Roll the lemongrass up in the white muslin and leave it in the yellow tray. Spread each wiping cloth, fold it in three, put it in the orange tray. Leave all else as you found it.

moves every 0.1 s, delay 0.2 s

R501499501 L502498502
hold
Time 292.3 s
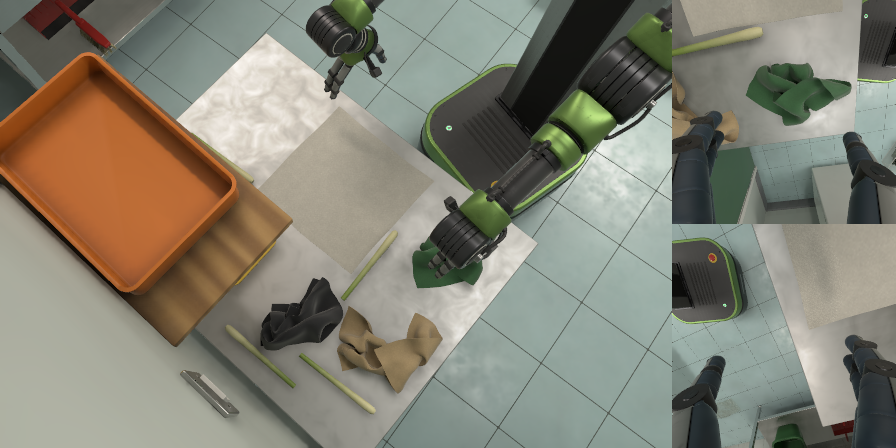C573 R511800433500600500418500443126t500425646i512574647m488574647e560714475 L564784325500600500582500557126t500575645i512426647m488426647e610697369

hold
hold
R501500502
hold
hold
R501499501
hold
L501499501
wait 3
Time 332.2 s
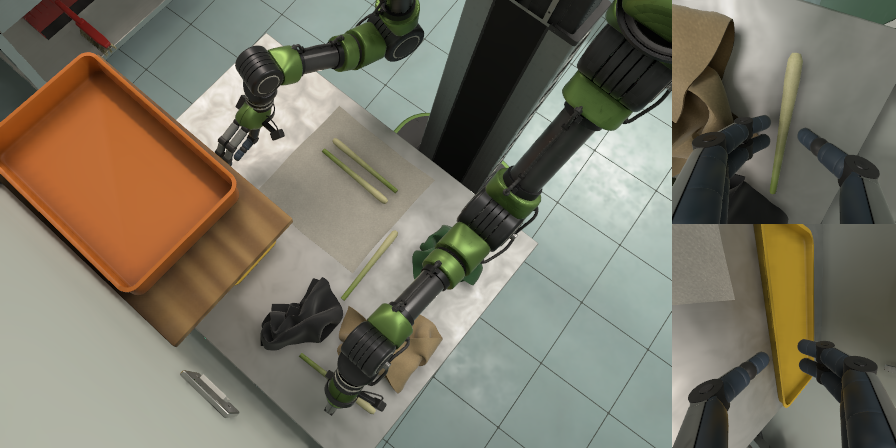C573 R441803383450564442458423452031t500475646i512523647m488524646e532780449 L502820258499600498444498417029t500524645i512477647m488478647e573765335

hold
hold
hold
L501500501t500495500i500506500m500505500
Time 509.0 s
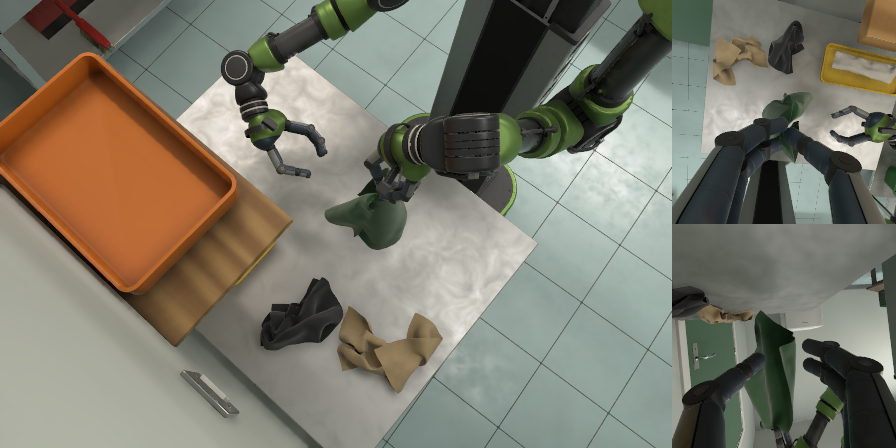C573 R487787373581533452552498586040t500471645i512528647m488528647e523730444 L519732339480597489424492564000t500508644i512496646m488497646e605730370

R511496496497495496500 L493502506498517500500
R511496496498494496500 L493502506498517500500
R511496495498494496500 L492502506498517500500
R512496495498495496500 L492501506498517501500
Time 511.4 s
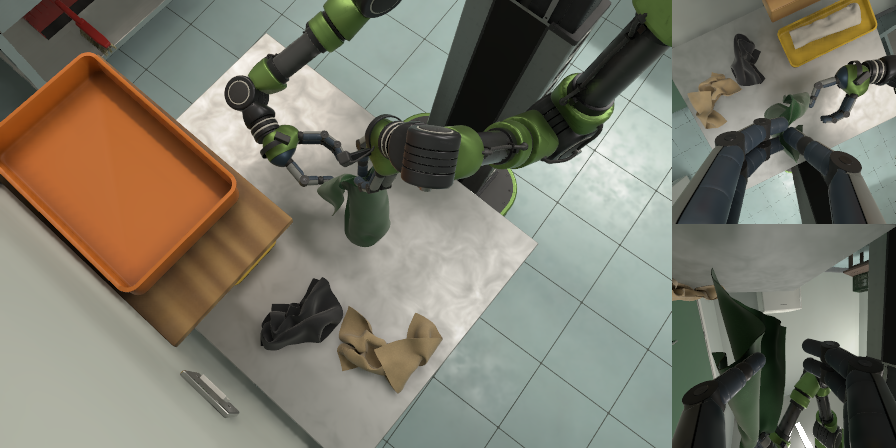C573 R497784369592517464536499593040t500471645i512528647m488528647e517729440 L511735345474597495469497595000t500508644i512496646m488497646e595728365

hold
hold
hold
hold
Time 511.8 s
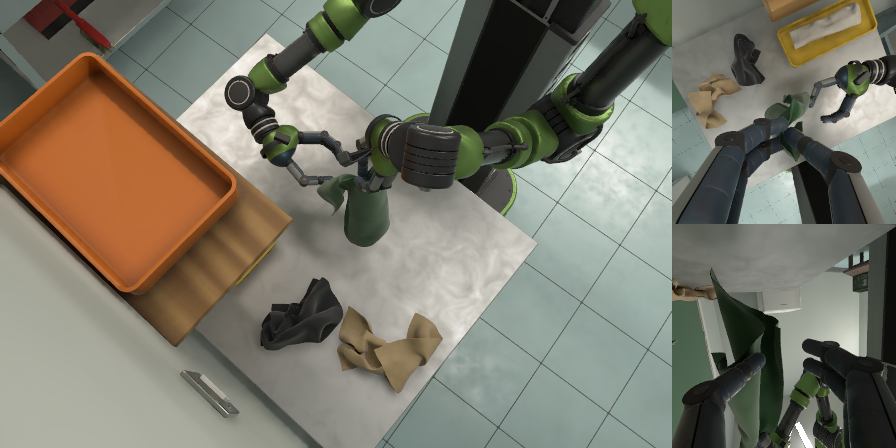C573 R497784369592517464536499593040t500471645i512528647m488528647e517729440 L511735345474597495469497595000t500508644i512496646m488497646e595728365

hold
hold
hold
hold
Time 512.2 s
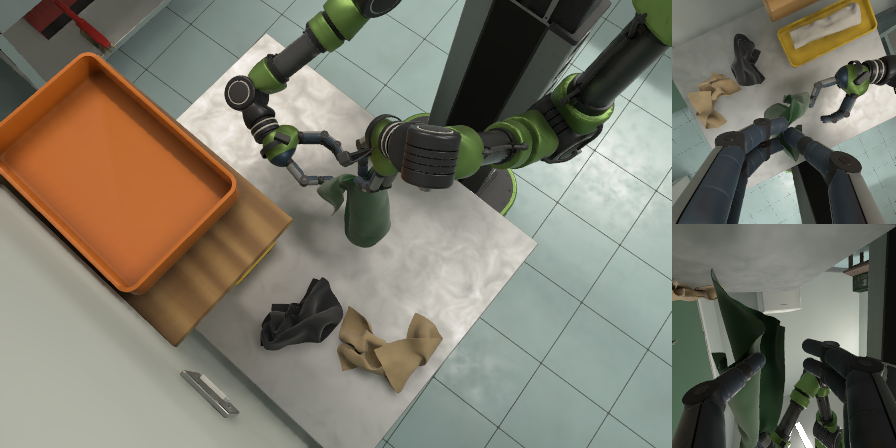C573 R497784369592517464536499593040t500471645i512528647m488528647e517729440 L511735345474597495469497595000t500508644i512496646m488497646e595728365

hold
hold
hold
hold
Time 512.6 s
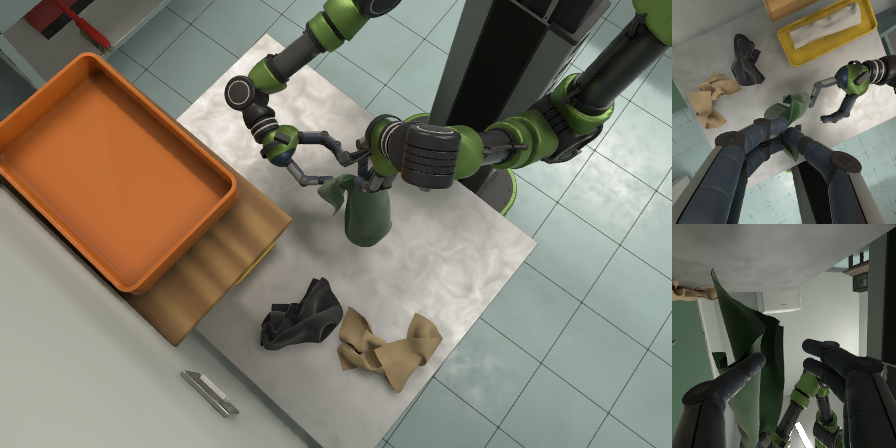C573 R497784369592517464536499593040t500471645i512528647m488528647e517729440 L511735345474597495469497595000t500508644i512496646m488497646e595728365

hold
hold
hold
hold
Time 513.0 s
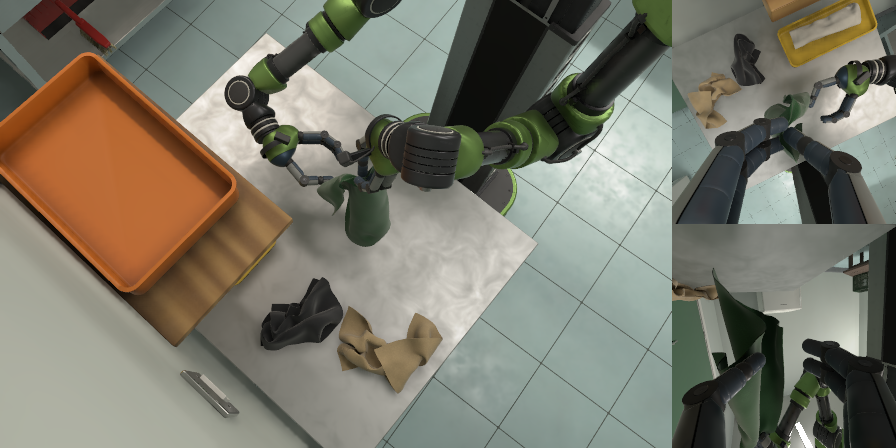C573 R497784369592517464536499593040t500471645i512528647m488528647e517729440 L511735345474597495469497595000t500508644i512496646m488497646e595728365

hold
R504500502500503500500t500505500i500495500m500495500
R508500503500507500500
R514501505500512500500t500505500i500495500m500495500
R518501505500517501500t500505500i500495500m500495500
R520502504500520501500t500506499i500495499m500496499
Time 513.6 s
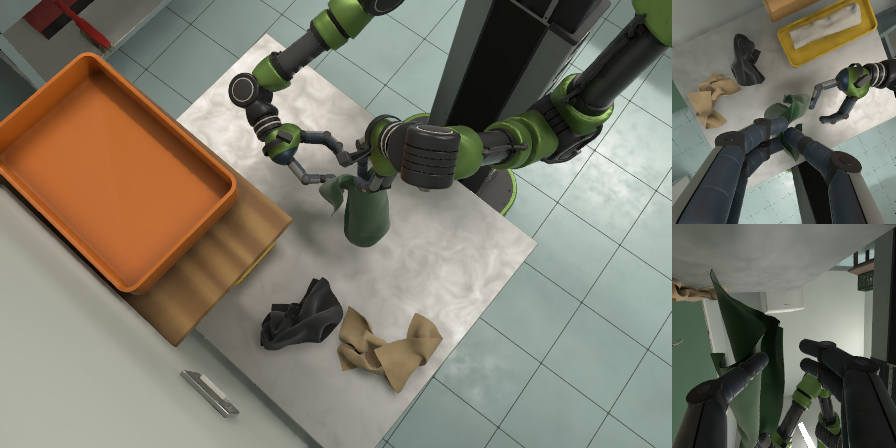C573 R499784369589517458543499590031t500475645i512524647m488524646e522730443 L511735345475597495469497595000t500508644i512496646m488497646e595728365

R520502502499522500500t500502500i500497500m500498500
R518502499499520500500t500506498i500494499m500495499
R516503496500517500500t500499500i500500501m500500501
R514503492500512500500t500499501
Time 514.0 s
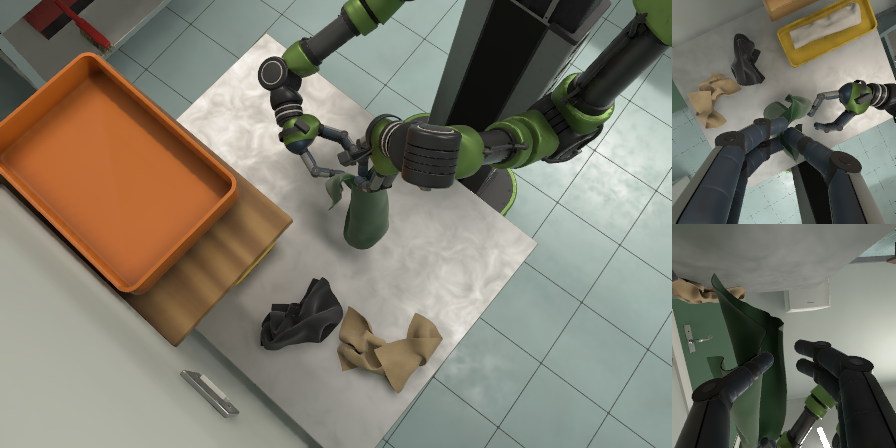C573 R505785370576518438563500577022t500480645i512519646m488520646e538729451 L512735345474597495469497595000t500508644i512496646m488497646e595728365

R513503490500509500500i500502500
R512502489499506500500
R511502489500505500500
R510502488500504500500
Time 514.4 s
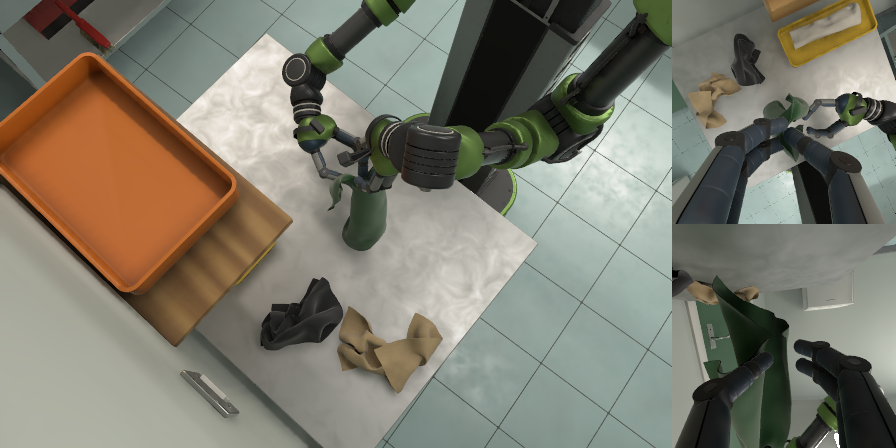C573 R509786366568518429572500569024t500479646i512519647m488520647e544727456 L511735345474597495469497595000t500508644i512496646m488497646e595728365

R509502487500503500500
R507502489500503500500
R504501492
R502500496
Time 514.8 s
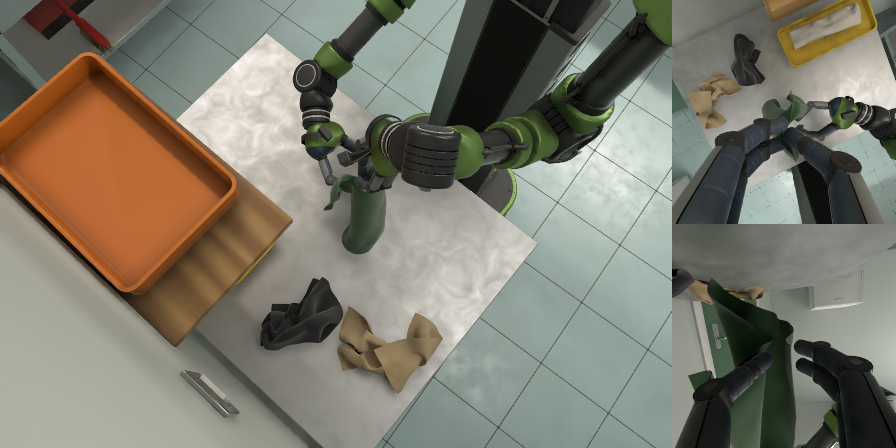C573 R512787361565518426575500566024t500479646i512519646m488520647e543727459 L512735345474597495469497595000t500508644i512496646m488497646e595728365

hold
hold
hold
hold
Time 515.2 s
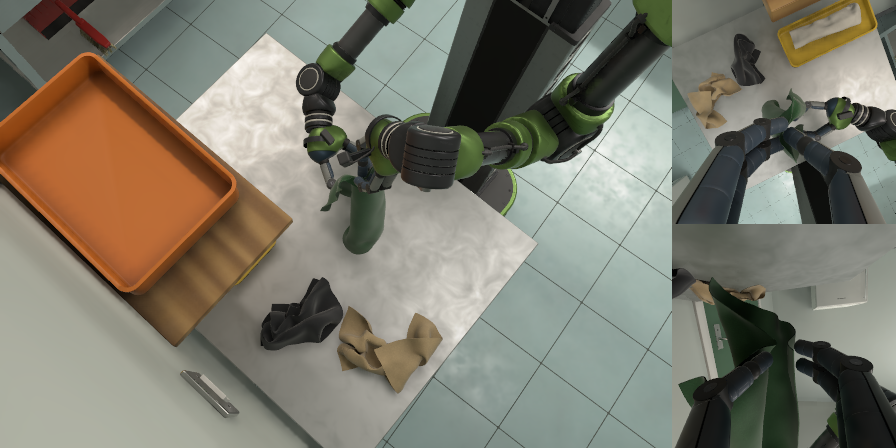C573 R512787360564518426576500565024t500479646i512519646m488520647e543727459 L511735345474597495469497595000t500508644i512496646m488497646e595728365

hold
hold
hold
hold
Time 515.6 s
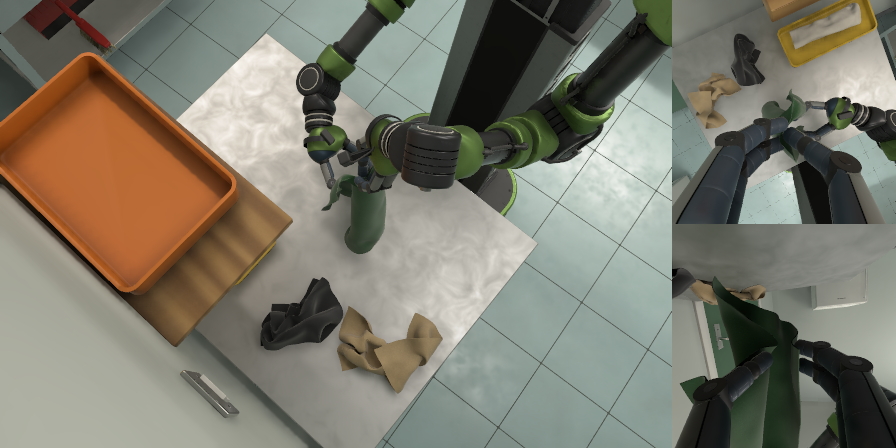C573 R512787360564518426576500565024t500479646i512519646m488520647e543727459 L511735345474597495469497595000t500508644i512496646m488497646e595728365

hold
hold
hold
hold
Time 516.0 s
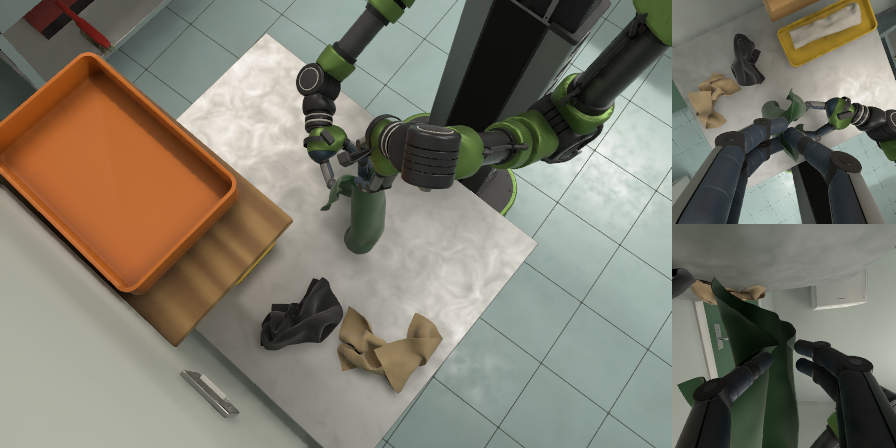C573 R512787360564518426576500565024t500479646i512519646m488520647e543727459 L511735345474597495469497595000t500508644i512496646m488497646e595728365

hold
hold
hold
hold
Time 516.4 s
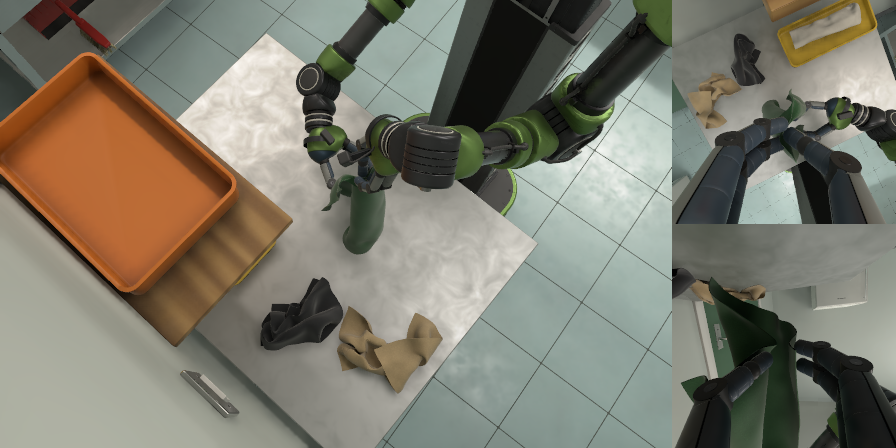C573 R512787360564518426576500565024t500479646i512519646m488520647e543727459 L511735345474597495469497595000t500508644i512496646m488497646e595728365

hold
hold
hold
hold
hold
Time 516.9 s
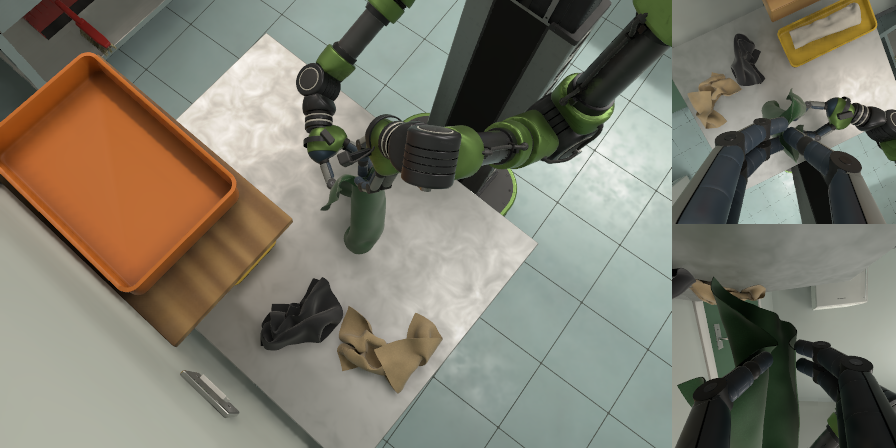C573 R512787360564518426576500565024t500479646i512519646m488520647e543727459 L511735345474597495469497595000t500508644i512496646m488497646e595728365

R502500501t500506500i500496501m500494500
R503500502
Rt500506500i500495500m500494500
Rt500506500i500494500m500494500
Rt500506500i500494500m500494500
Rt500506500i500494500m500494500
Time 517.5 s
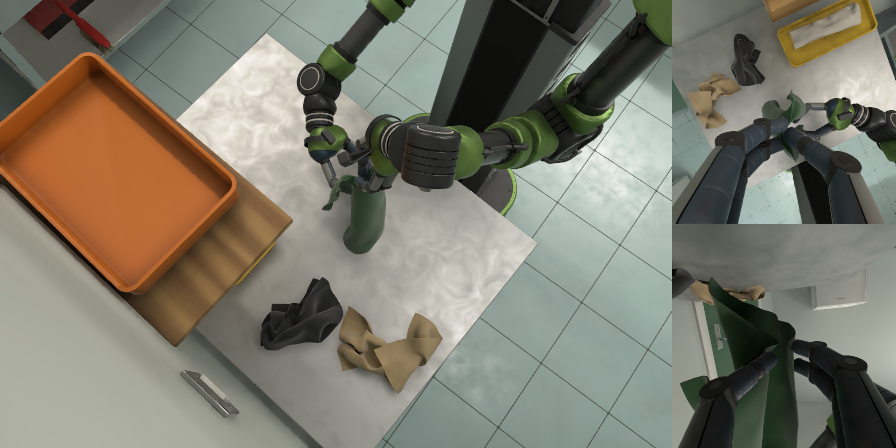C573 R513788361564518426576500565012t500485646i512515647m488514647e543727460 L511735345474597495469497595000t500508644i512496646m488497646e595728365

Rt500506499i500494499m500494499
Rt500506499i500494499m500494499
Rt500505500i500494500m500494500
Rt500505500i500495500m500495500
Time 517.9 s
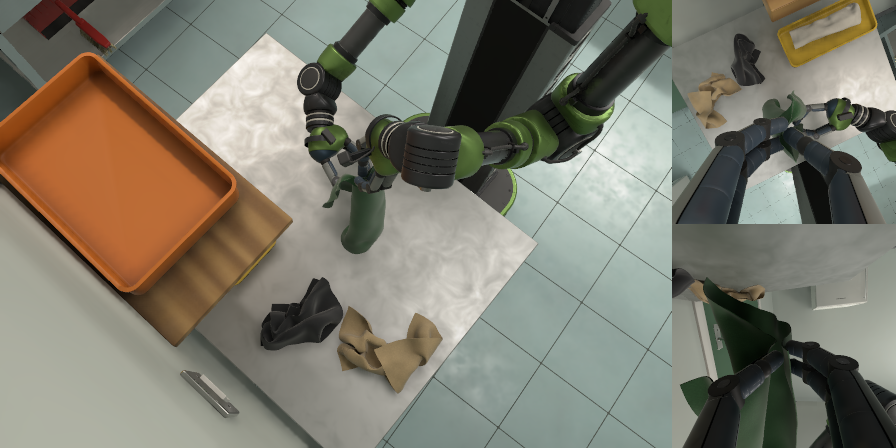C573 R513788361564518426576500565000t500493645i512508647m488507647e543727460 L511735345474597495469497595000t500508644i512496646m488497646e595728365

Ri500494499m500494499
Rt500507497i500494497m500493497
Rt500517491i500486494m500485493
Rt500525485i500480490m500478489
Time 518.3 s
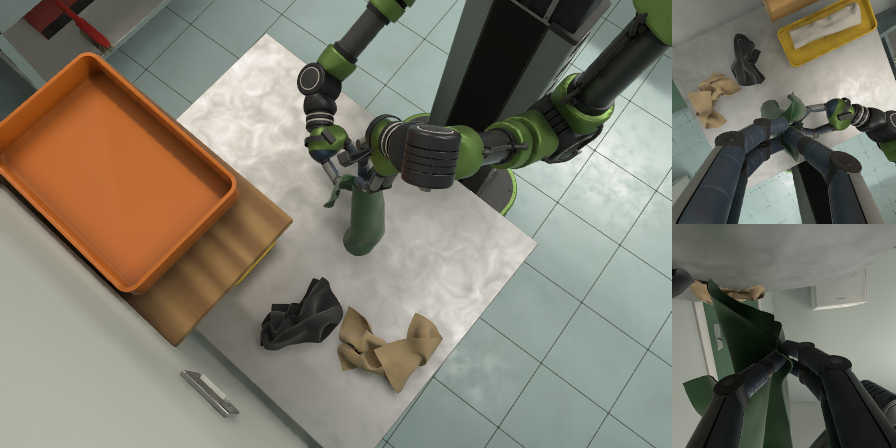C573 R513788361564518426576500565000t500494647i512506648m488506648e543727460 L511735345474597495469497595000t500508644i512496646m488497646e595728365

Rt500527483i500479488m500477487
hold
Ri500480489
Rm500478488
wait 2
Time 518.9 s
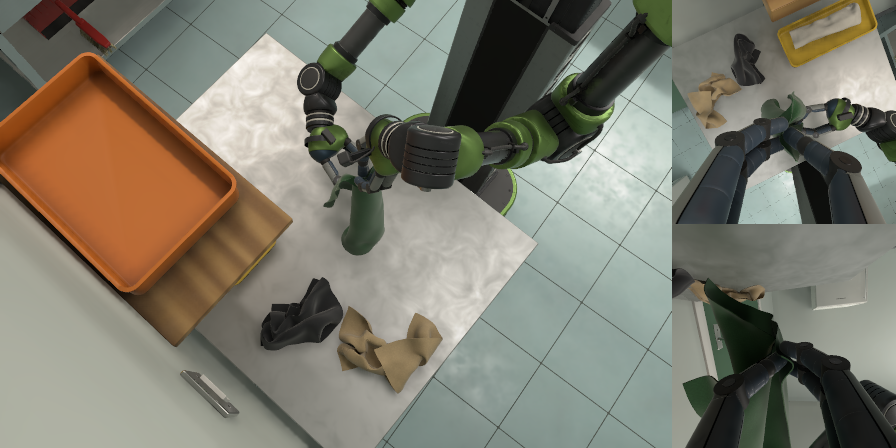C573 R513788361564518426576500565000t500496646i512504647m488505647e543727460 L511735345474597495469497595000t500508644i512496646m488497646e595728365

hold
R497498501501500502500 L502500497500498500500
R493496501502499505500 L503501494500495500500
R487494501503498510500 L504502489501492500500
R483493501504497513500 L505503486501489499500
R481491501505496515500 L506504484502487499500
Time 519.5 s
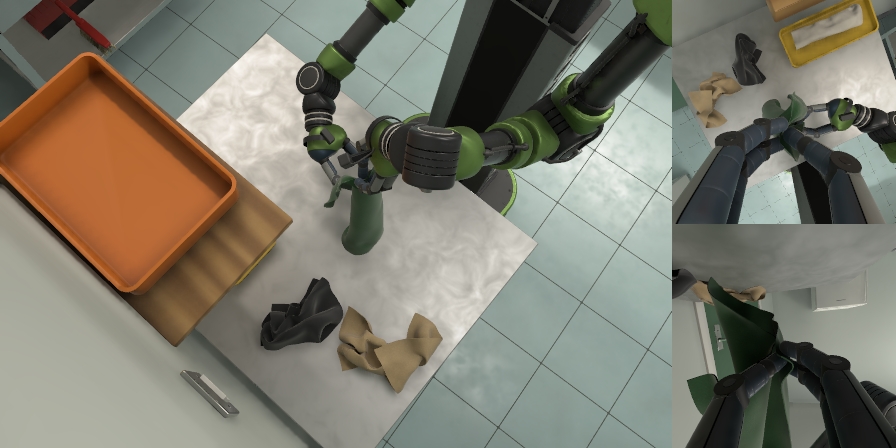C573 R511787361564521426575501566000t500496646i512504647m488505647e544727459 L512735343475597494466497594000t500508644i512496646m488497646e596728365

R480490500506496516500 L506505484502486499500
R481489500506496516500 L506506485501486500500
R481489500505497516500 L505507485501486500500
R481488500505497516500 L505507485501486500500
